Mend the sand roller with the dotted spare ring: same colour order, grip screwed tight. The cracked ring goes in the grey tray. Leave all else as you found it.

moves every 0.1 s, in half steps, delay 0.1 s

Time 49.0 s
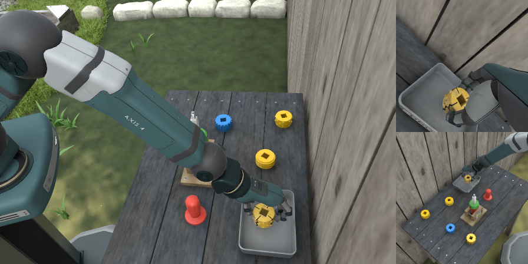C546 R518673346500600500599500486047t515515624i521577625m504578625e431555355

R500532500t500513498i500492499m500496499
R500516500t500504500i500497500m500498500
Rt500499500i500501500m500501500
Rt500497500i500503500m500503500
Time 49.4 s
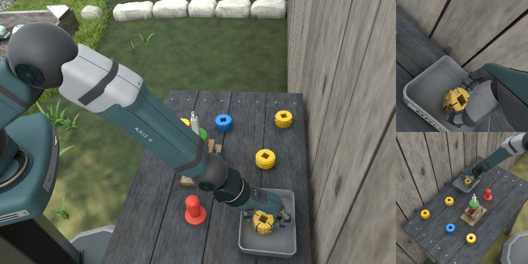C546 R518680347500600500599500486049t515514624i521577625m504578625e434559354

Rt500496500i500505500m500505500
hold
Rt500498500
hold
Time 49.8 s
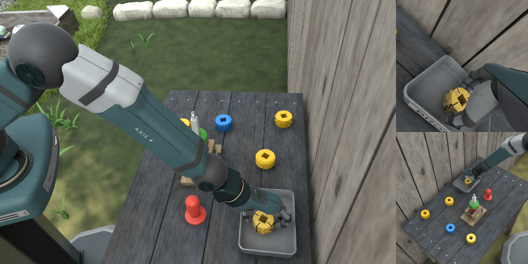C546 R518680347500600500599500486056t515510624i521582625m504582625e434559354

hold
Rt500501500
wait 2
R500476500
R501454503t500494500i500506500m500506500
R505448521500494500500
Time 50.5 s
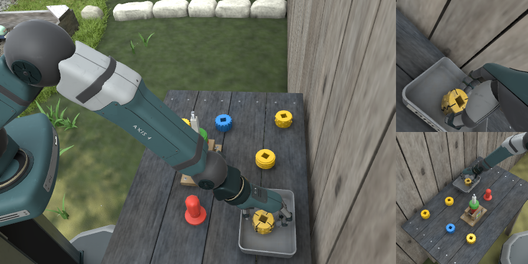C546 R518677347500600500599500486057t515511624i521583625m504583625e433558355

R513458547497488501500
R526472583496478501500i500502500
R534484614494470500500
R537490630492466499500
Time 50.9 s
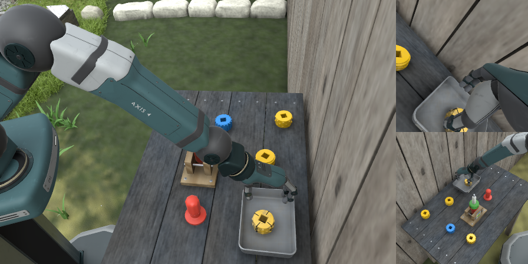C546 R523668363500600497600500501068t515505624i521588625m504589625e431555362

R538490634492466497500
R537490638492466497500
R539490638492466497500
R539488637492468497500
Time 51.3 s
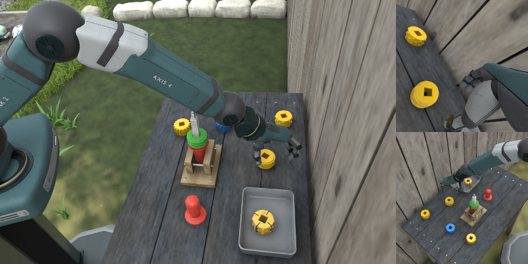C546 R532666390503600491596500527069t515505624i521589625m504589625e435560374

R539488637492470497500
R537488636493470495500
R535490635493470495500
R532492626495474496500
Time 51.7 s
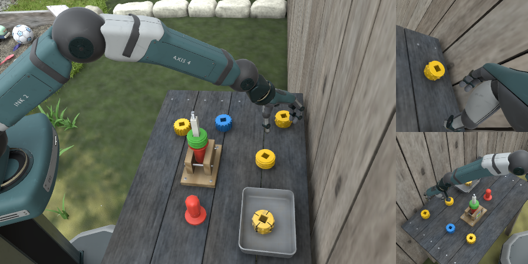C546 R540664415507599487589500546069t515505624i521589625m504589625e438567383

R529496610495478496500
R519508572497486497500
R508520537499494497500
R504516514501498498500
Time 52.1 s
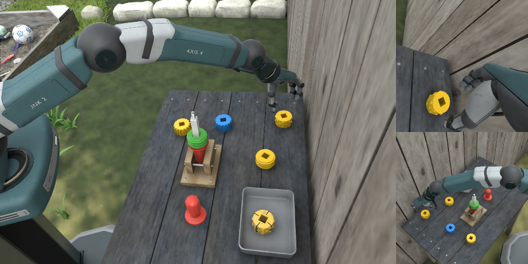C546 R545665435510598484582501558069t515505624i521589625m504589625e442581393

hold
hold
hold
R500518500497494497500t500501500i500499500
R500536500493488495500t500506500i500497500m501498500
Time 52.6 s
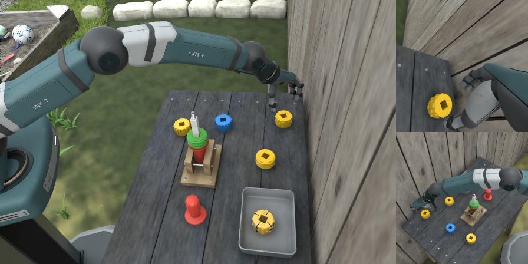C546 R546666435511598485581500558069t515505624i521589625m504589625e442583393

R500552500493490495500t500505500i500495500m501495500
R500558500495492496500i500498500m500498500
R500554500t500507500i500495500m500497500
R500542500t500502500i500498500m500499500
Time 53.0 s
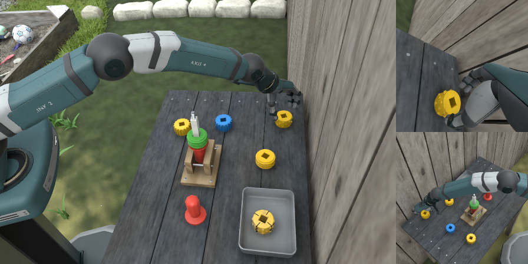C546 R546676435515597481577500564061t515509624i521585625m504585625e443587394

R498524499t500505500i500496500m500498500
Rt500498500i500501500
hold
Rt500504500i500495500m500495500
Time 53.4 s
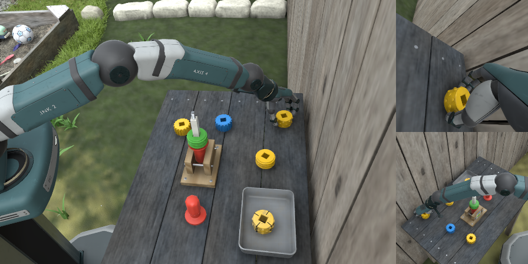C546 R546682435515597481577500564055t515513624i521582625m504584625e444591395

Rt500504500i500495500m500495500
Rt500505500i500495500m500495500
Rt500499500i500501500m500495500
Rt500502500i500498500m500499500
Rt500507499i500496499m500499499
hold
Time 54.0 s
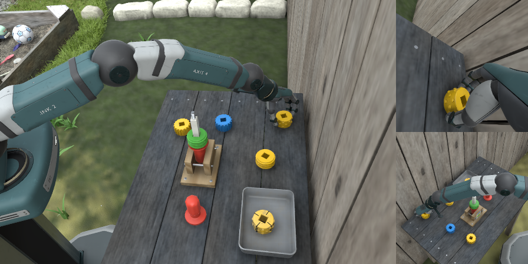C546 R546682435515597481577500564051t515513624i521580625m504579626e444591395

Rt500508499i500496499m500498499
Ri500495500m500497500
hold
hold
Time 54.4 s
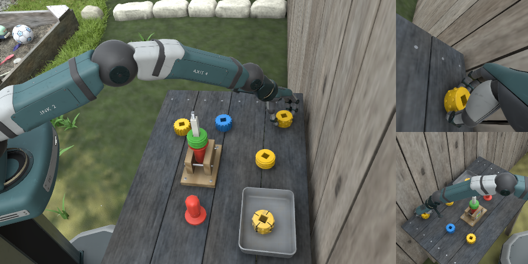C546 R546682435515597481577500564049t515515624i521579625m504579625e444591395

R503500499512518508500
R505502498524536515500
R506504496528544516500
R504502495525538513500
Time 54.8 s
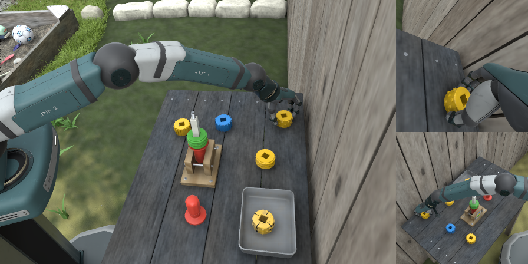C546 R546682435505600492589499546049t514515624i521579625m504579626e445593394

R501504496509514505500
R498498499492488497500
R497478501491484497500
R496450499
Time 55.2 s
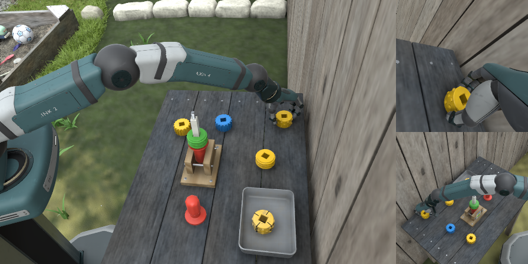C546 R546681435503600493589500545049t515515624i522579625m504579626e445592394

R476428485t502507500
R449418470500502500500
R424414457
R408412447500502500500
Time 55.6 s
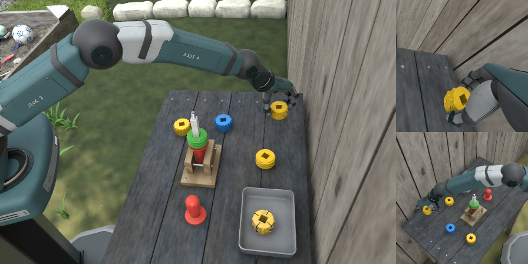C546 R536664429504600493589500545049t516515625i522579625m504579626e437570390

R402412442499502502500
R402412442499504502500
R402414442499504502500
R402412440499504502500
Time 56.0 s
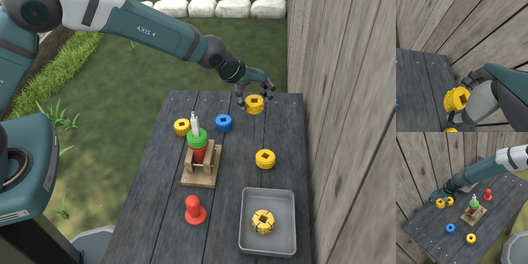C546 R518648419505600493590499543049t516515625i522579625m504579626e424550384

R402412440499504504500t499507499
R403412443499504504500
R403412443499506502500
R406418442499506502500
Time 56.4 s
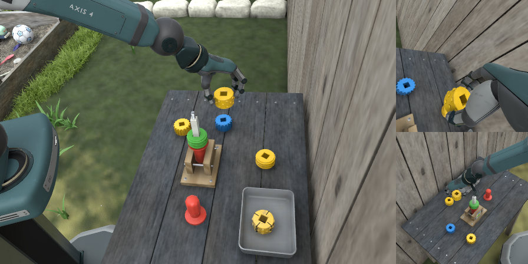C546 R494627406504600493592499539049t515515624i522579625m504579626e394530372

R420440451499504502500
R437468461499504502500
R462506474
R483530488
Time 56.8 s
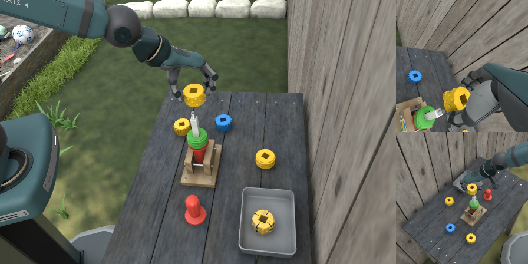C546 R481620397504600493593499537049t515515624i522578625m504579626e378526367

R495528496
R501510498499500502500
hold
hold
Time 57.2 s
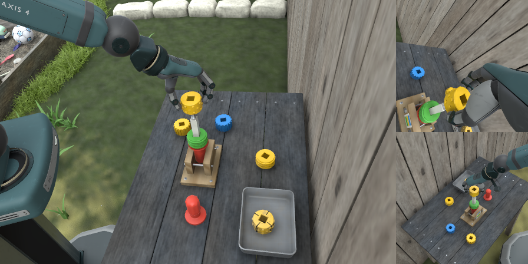C546 R480623397503600492593500537049t515515624i522578625m504579626e380526367

R500520500t501508499i499495499m500497499
R498536499500502500500t501514498i499491499m500495499
R499540497t501516498i499490499m500494499
R501536498t501517498i499489499m501494499
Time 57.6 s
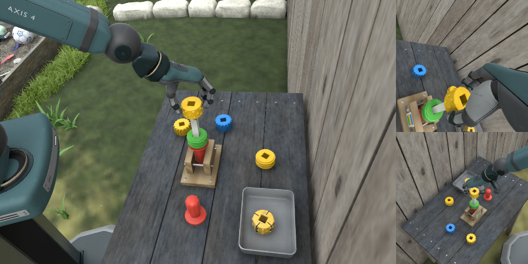C546 R480628397503600492593500536048t515515624i521578625m504579625e382526368

R500530500
R500522500m501493498
R500512500t501517497
R500504500
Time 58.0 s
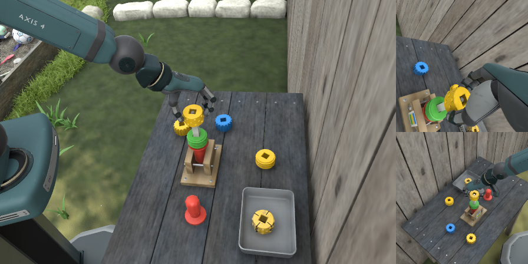C546 R480634397503600492593500536048t515515625i521578625m504578625e386527369

hold
hold
R500516500
R500534500
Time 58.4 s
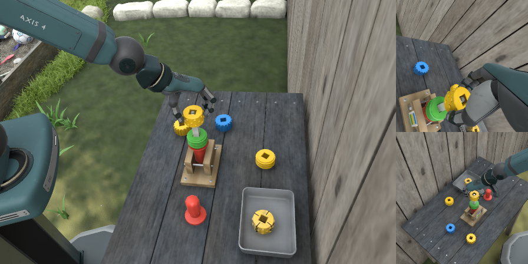C546 R480635397503600492593500536048t515515624i521578626m504578625e387527369

R500548500
R501550498
R500542500
R500528500t500513498i500492499m500496499
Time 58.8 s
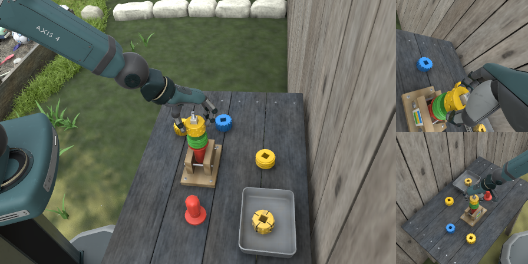C546 R480645397503600492593500536048t515515624i521578626m504578625e393530371

R501514498t500504500i500497500m500498500
Rt500499500i500501500m500501500
Rt500497500i500503500m500503500
Rt500495500i500505500m500505500
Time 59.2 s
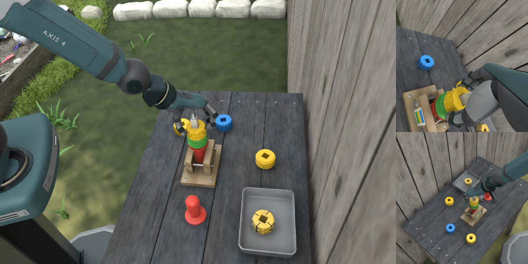C546 R480647397503600492593500536051t515513624i521580626m504580625e395530371

Rt500495500i500506500m500506500
Ri500504500m500503500
Rt500499500
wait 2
R499476502
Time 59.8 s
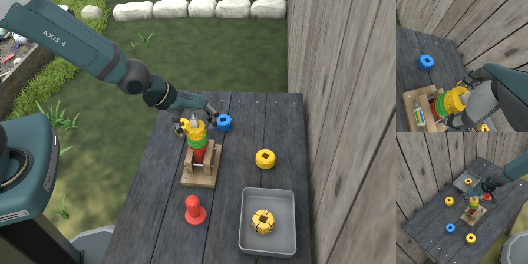C546 R480647396503600492593500536060t515509624i521585626m504585625e395530371

R499450502
R500416500
R501398503500500500500t500495500i500504500m500505500
R505414515502498501500
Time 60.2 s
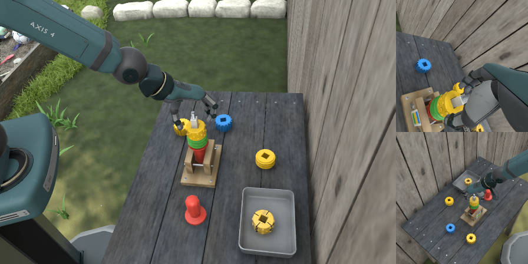C546 R480634397503600492593500536060t515509624i521585626m504585625e384527369

R515450531t500496500m500504500
R526504553504494501500
R534548573504492501500
R538574585504492501500
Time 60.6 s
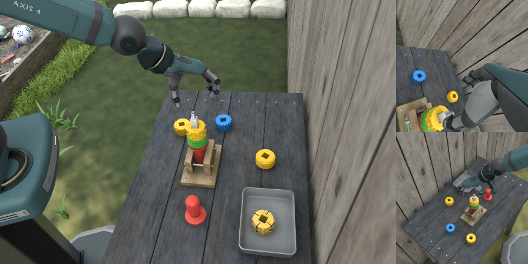C546 R483626403503600494592500538069t515505625i521588626m504589625e385527370

R542584593506492502500
R540588597506492502500
R539590594506494502500
R534594584506496500500
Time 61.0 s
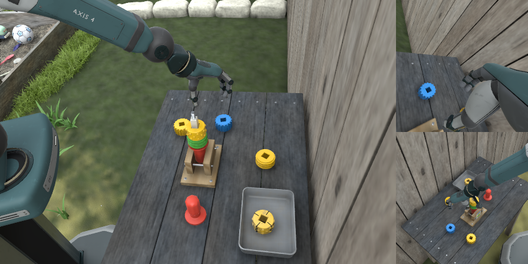C546 R493645424500600497590501544069t515505625i521588626m504589625e408538383

R528596567504496499500
R515582541
R507560517
R501532504
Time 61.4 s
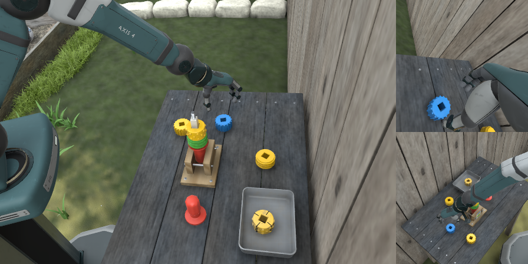C546 R498664436499600499589501546069t515505625i521588626m504589625e420549391

hold
hold
hold
R500518500t500502500i500499500m500499500
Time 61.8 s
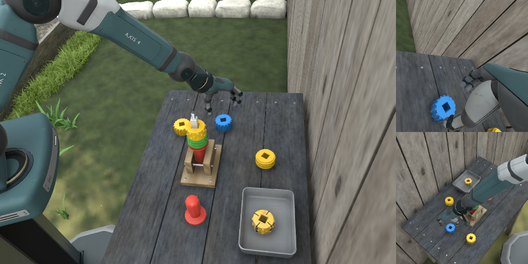C546 R498666436500600500589500546069t515505625i521588626m504589625e420550392

R500536500t500507500i500497500m500498500
R500552500t500505500i500496500m500495500
R500556500i500496500
R500552500t500502500i500499500m500498500
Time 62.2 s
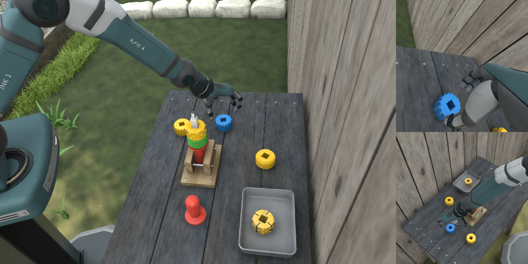C546 R498673436500600500589500546062t515509625i521586626m504587625e423553393

R500540500t500508500i500495500m500498500
R498524499t500502500i500499500
R498508499t500499500m500499500
hold
